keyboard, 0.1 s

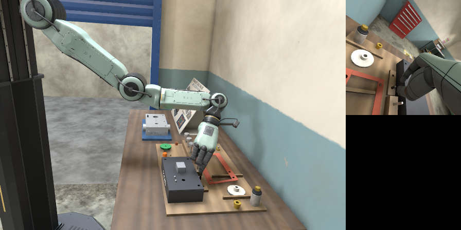R 141 468 780, -19 98 -2, -25 -7 -97, 3, tips 19 40 148, 21 72 150, 8 52 89, -13 48 80. Base. Camera 1343, 2 32 95, 100 -7 0

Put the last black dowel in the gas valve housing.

> f7 x2 thumb 0 -1 1
